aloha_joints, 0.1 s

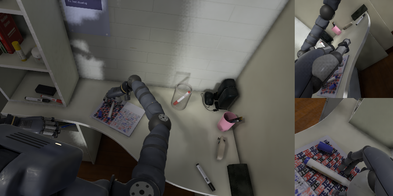R joints 70 13 -79 43 113 -68 -67, 616 -31 27, -13 6 -99, 4 100 6, 41, tips 15 16 124, 24 71 126, 7 71 125, -10 41 64, -22 40 58. L joints 92 92 -107 139 124 -37 -63, 320 181 166, 13 -32 -94, -11 94 -34, 0, tips 65 -96 80, 23 -80 105, 5 -84 111, -13 -78 106, -32 -69 91. Torso joints 626. Camera -19 -201 957, 61 -2 -79, 8 -99 9
[1.604, 1.605, -1.862, 2.421, 2.165, -0.639, -1.094, 0.00, 0.065, -0.096, 0.080, 0.023, -0.080, 0.105, 0.005, -0.084, 0.111, -0.013, -0.078, 0.106, -0.032, -0.069, 0.091, 1.225, 0.231, -1.372, 0.756, 1.964, -1.191, -1.171, 0.42, 0.015, 0.016, 0.124, 0.024, 0.071, 0.126, 0.007, 0.071, 0.125, -0.010, 0.041, 0.064, -0.022, 0.040, 0.058, 0.626]

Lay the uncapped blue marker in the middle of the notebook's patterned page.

[1.604, 1.605, -1.862, 2.422, 2.164, -0.639, -1.093, 0.00, 0.065, -0.096, 0.080, 0.023, -0.080, 0.105, 0.005, -0.084, 0.111, -0.013, -0.078, 0.105, -0.032, -0.069, 0.091, 1.254, 0.292, -1.361, 0.878, 1.953, -1.204, -1.087, 0.56, 0.015, 0.013, 0.124, 0.024, 0.080, 0.126, 0.007, 0.079, 0.125, -0.010, 0.041, 0.066, -0.021, 0.040, 0.059, 0.627]
